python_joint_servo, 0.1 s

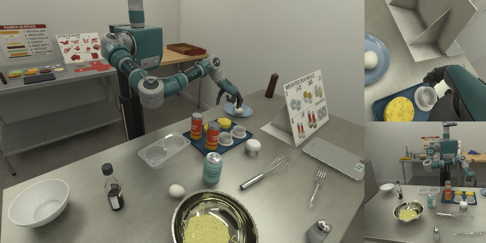R joints 70 12 -75 98 41 -81 56, 540 144 134, 0 0 -100, 91 41 0, 86, tips 15 -4 124, 24 97 125, 6 97 126, -10 40 66, -21 39 59. Torso joints 758. Base. Camera 887 -652 568, -52 65 -55, 77 64 3
arm.servo_j([1.222, 0.215, -1.314, 1.702, 0.712, -1.412, 0.969])
arm.gripper.move(0.086)
arm.move_thumb(0.015, -0.004, 0.124)
arm.move_index(0.024, 0.097, 0.125)
arm.move_middle(0.006, 0.097, 0.126)
arm.move_ring(-0.010, 0.040, 0.066)
arm.move_little(-0.021, 0.039, 0.059)
torso.move(0.758)
base.move(0.000, 0.000, 0.000)

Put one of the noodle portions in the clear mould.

arm.servo_j([1.158, 0.221, -1.350, 1.686, 0.645, -1.356, 0.979])
arm.move_thumb(0.015, -0.004, 0.125)
arm.move_index(0.024, 0.097, 0.126)
arm.move_middle(0.006, 0.098, 0.126)
arm.move_little(-0.021, 0.039, 0.060)
